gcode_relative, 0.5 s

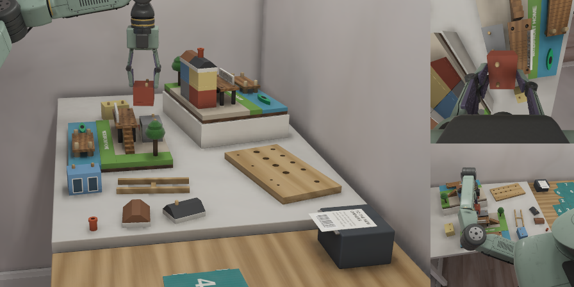R 677 306 172, -1 -1 -100, -99 17 1, 54. Base. Camera 485 -1422 645, 21 91 -36, 98 -22 2

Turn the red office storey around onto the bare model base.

G91 G1 X8.3 Y19.8 Z-57.0 A-0.1 B-0.3 C8.1 S44.7
